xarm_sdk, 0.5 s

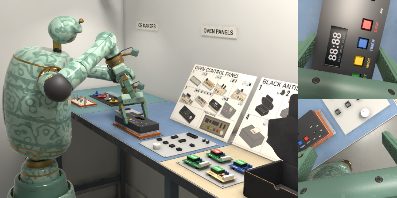R 407 -355 225, 43 1 -90, 1 -100 0, 109. L 455 -151 49, 18 -40 -90, -92 -38 -1, 96. Base. Camera 228 -1875 556, 16 96 -23, 99 -16 0
right.set_servo_cartesian([406.8, -354.7, 224.9, -180.0, -25.4, 0.7])
right.set_gripper_position(846)
left.set_servo_cartesian([454.6, -151.0, 48.8, -179.2, -25.9, -67.9])
left.set_gripper_position(740)
base.move(0.0, 0.0, 0.0)

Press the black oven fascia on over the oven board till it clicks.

right.set_servo_cartesian([406.7, -354.6, 224.9, -180.0, -25.4, 0.7])
left.set_servo_cartesian([455.2, -151.7, 29.6, -179.1, -25.8, -67.9])
left.set_gripper_position(655)
base.move(0.0, -0.2, 0.0)
